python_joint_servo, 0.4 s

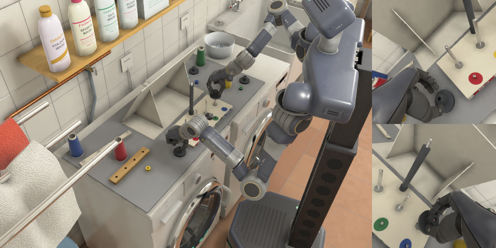R joints 48 90 -112 119 39 -66 91, 451 -160 107, 0 1 -100, 100 -6 0, 15, tips 15 33 124, 24 62 125, 7 63 125, -11 42 56, -22 41 51. L joints 50 25 -57 102 29 -77 -9, 498 176 57, 0 0 -100, -91 40 0, 32, tips 15 -23 125, 24 -70 125, 6 -70 126, -9 -40 66, -21 -39 60. Torso joints 634. Base. Camera 68 1162 1229, 27 -66 -70, -93 -38 0
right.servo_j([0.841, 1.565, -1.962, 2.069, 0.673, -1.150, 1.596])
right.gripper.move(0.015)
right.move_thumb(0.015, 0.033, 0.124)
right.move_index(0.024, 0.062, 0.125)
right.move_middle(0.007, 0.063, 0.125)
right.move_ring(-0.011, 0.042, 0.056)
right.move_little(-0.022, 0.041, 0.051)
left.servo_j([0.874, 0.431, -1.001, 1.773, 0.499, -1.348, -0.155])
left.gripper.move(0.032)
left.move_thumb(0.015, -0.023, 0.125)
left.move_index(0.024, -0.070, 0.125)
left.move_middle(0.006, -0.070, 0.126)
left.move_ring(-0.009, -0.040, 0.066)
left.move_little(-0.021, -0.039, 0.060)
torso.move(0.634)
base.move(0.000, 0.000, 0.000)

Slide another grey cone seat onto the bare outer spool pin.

right.servo_j([0.817, 1.467, -2.073, 2.000, 0.538, -1.111, 1.646])
right.gripper.move(0.000)
right.move_thumb(0.016, 0.045, 0.120)
right.move_index(0.023, 0.056, 0.123)
right.move_middle(0.006, 0.056, 0.122)
right.move_ring(-0.011, 0.043, 0.056)
left.servo_j([0.911, 0.392, -1.041, 1.734, 0.485, -1.283, -0.189])
left.move_middle(0.006, -0.069, 0.126)
